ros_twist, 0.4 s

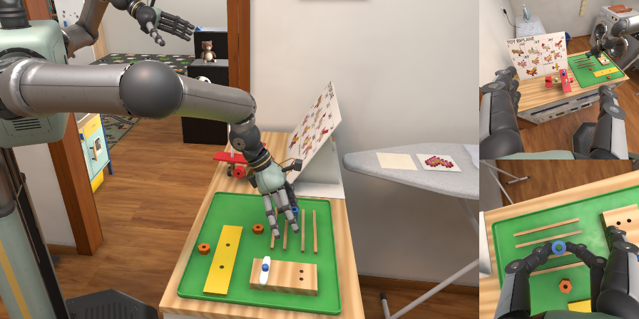R 651 -374 91, 46 -29 -84, -58 -81 -4, 16, tips 0 -18 144, 23 79 145, 0 16 146, -23 92 138. L 468 184 447, 63 -61 -48, -72 -69 -6, 126, tips 0 76 145, 23 -74 147, 0 -74 147, -23 -74 147. Base. Camera 289 -1081 659, 26 84 -47, 95 -30 -1

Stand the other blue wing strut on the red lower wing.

right_twist: {linear: {x: -0.016, y: 0.164, z: 0.114}, angular: {x: 0.09, y: -0.25, z: 0.65}}
right_gripper: {position: 0.001}
right_thumb: {thumb_x: 0.000, thumb_y: 0.001, thumb_z: 0.000}
right_index: {index_x: 0.000, index_y: 0.000, index_z: 0.000}
right_middle: {middle_x: 0.000, middle_y: -0.001, middle_z: 0.001}
right_ring: {ring_x: 0.000, ring_y: -0.022, ring_z: 0.012}
left_twist: {linear: {x: 0.000, y: -0.001, z: 0.000}, angular: {x: 0.00, y: 0.00, z: 0.00}}
left_gripper: {position: 0.126}
left_thumb: {thumb_x: 0.000, thumb_y: 0.000, thumb_z: 0.000}
left_index: {index_x: 0.000, index_y: 0.000, index_z: 0.000}
left_middle: {middle_x: 0.000, middle_y: 0.000, middle_z: 0.000}
left_ring: {ring_x: 0.000, ring_y: 0.000, ring_z: 0.000}
cmd_vel: {linear: {x: 0.000, y: 0.000}, angular: {z: 0.000}}
